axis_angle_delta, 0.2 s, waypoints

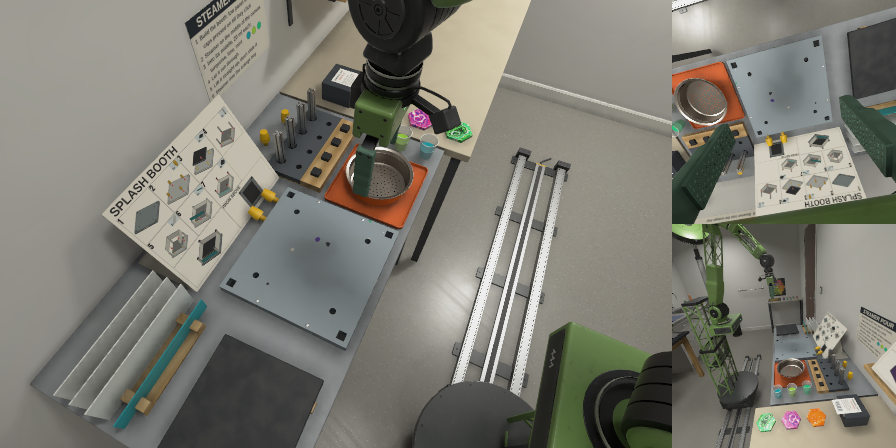R 574 -127 507, 2 0 -100, -2 100 0, 104. Base. Camera 466 251 938, 22 -49 -84, -90 -44 2

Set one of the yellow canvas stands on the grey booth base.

position: 10.6 -4.8 1.1; rotation: -0.22 -0.85 0.49 0.7
